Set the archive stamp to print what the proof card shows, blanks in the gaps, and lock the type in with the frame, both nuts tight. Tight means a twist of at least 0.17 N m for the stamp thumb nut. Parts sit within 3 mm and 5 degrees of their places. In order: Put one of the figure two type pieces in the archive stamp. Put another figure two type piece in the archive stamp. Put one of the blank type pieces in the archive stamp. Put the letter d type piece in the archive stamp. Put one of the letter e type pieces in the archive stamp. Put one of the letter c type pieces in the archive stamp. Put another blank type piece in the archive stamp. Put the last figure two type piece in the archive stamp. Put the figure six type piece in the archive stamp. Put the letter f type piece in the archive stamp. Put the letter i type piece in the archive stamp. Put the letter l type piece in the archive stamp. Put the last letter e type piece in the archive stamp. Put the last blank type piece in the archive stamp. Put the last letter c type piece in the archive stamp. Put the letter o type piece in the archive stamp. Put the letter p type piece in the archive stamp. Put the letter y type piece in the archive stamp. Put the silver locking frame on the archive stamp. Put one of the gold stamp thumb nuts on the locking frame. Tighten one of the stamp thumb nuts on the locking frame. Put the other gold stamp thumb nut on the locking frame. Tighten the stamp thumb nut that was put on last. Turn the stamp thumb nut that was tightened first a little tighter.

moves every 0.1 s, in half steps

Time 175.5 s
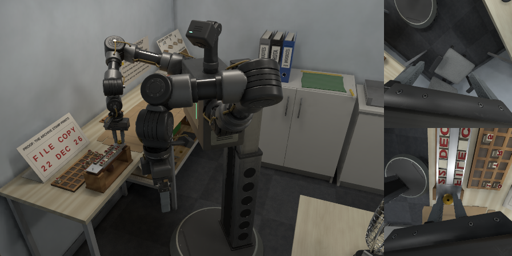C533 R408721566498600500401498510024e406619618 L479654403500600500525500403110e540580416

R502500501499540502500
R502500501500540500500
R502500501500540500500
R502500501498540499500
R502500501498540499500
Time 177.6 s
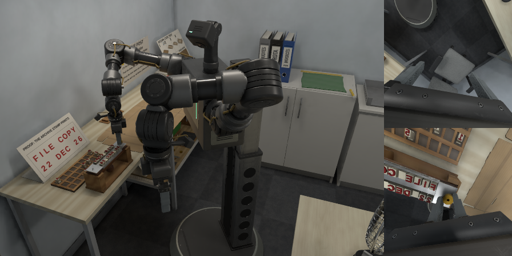C533 R408721566500600501481499598024e405624620 L479654403500600500525500403110e540580416

R502500501498532499500
R503500499498530499500
R503500499498534499500
R503500499498554499500e500502500
R503500499498574499500
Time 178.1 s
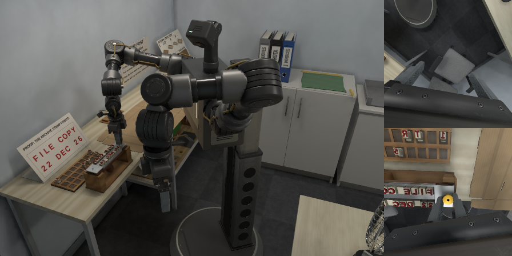C533 R408721567500600501518500598024e405625621 L479654403500600500525500403110e540579416

R501500498498568499500
R501500498498548499500
R501500498500534500500
R501500498500532500500
R501500498500532500500
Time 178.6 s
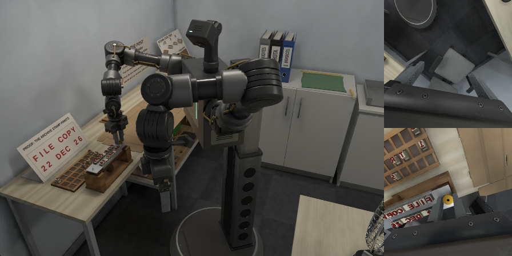C533 R408721567500600501555499584024e405626621 L479654403500600500525500403110e540579416

R501500498498534499500
R501500498498554499500
R501500498500572500500e499502502
R501500498499566502500
R501500498499548502500
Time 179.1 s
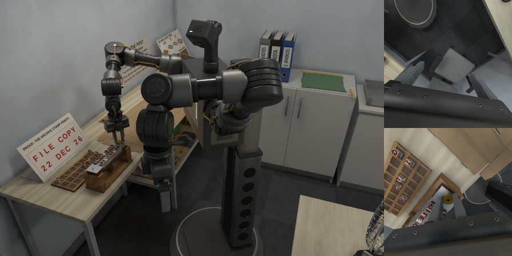C533 R408721567500600501587500549024e405627622 L479654403500600500525500403110e540579416

R501500498500536500500
R499500497498532499500
R499500497498530499500
R501500498499534502500e500496500
R501500498499556502500e503482491
